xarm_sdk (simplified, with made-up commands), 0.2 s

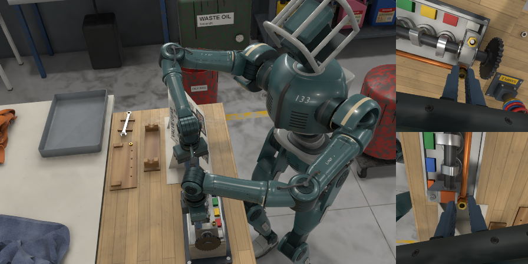R 433 -138 190, -1 -1 -100, 96 -28 0, 21. L 557 49 187, -2 -1 -100, 50 87 -2, 12. Base. Camera 968 645 1257, -43 -59 -68, -78 63 -5
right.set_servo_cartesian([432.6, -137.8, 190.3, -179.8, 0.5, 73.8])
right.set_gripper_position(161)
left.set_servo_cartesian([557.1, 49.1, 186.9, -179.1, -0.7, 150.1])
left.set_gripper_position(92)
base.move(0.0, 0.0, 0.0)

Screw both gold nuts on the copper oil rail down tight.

right.set_servo_cartesian([432.4, -137.7, 190.3, -179.8, 0.5, 101.4])
left.set_servo_cartesian([560.0, 49.5, 188.1, -178.8, 0.3, 142.3])
left.set_gripper_position(208)
base.move(0.1, 0.0, 0.0)
